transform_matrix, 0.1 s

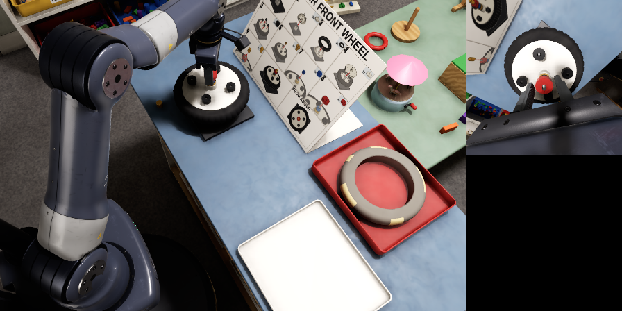R 518 296 137, -1 1 -100, -60 -80 0, 43. Base. Camera 249 -266 843, 24 41 -88, 86 -51 0
matrix: 0.799 -0.602 -0.007 0.518 -0.601 -0.799 0.006 0.296 -0.009 0.000 -1.000 0.137; gripper: 0.043
base: 0.000 0.000 0.000

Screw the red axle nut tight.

matrix: 0.986 -0.165 -0.010 0.518 -0.165 -0.986 0.000 0.296 -0.010 0.001 -1.000 0.137; gripper: 0.003
